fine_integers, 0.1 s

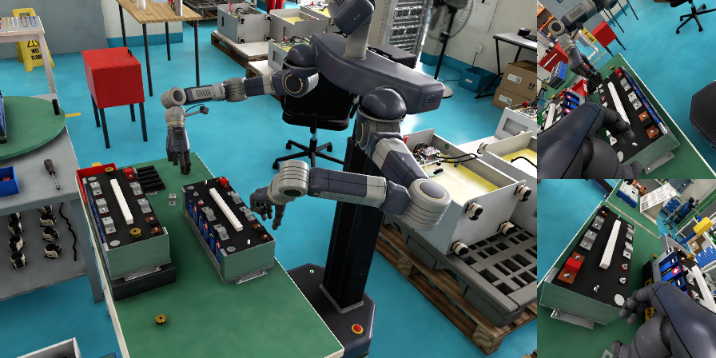R 506 -236 157, -2 1 -100, 23 97 0, 30, tips 16 24 125, 24 69 125, 6 69 126, -10 40 66, -21 39 59. L 413 227 233, 0 0 -100, 0 100 0, 29, tips 15 -25 124, 23 -68 125, 6 -69 125, -10 -41 66, -22 -39 60. Base. Camera 869 1010 962, -41 -73 -55, -89 46 6
50600,-23597,15666,-3622,-31011,-72,2955,1560,2420,12474,2363,6883,12521,596,6868,12552,-984,4050,6564,-2097,3862,5921,41337,22748,23314,-8,-31401,-15,2904,1516,-2467,12439,2338,-6835,12499,627,-6906,12526,-1015,-4069,6559,-2171,-3870,5985,0,0,0

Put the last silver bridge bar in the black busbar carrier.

53459,-26184,13263,-4642,-31001,-45,2999,1545,2430,12476,2359,6816,12518,593,6874,12549,-989,4056,6559,-2066,3864,5920,41315,22767,23273,-9,-31397,-1,2901,1491,-2426,12436,2340,-6841,12497,631,-6857,12530,-1016,-4066,6565,-2147,-3874,5995,-4,10,0
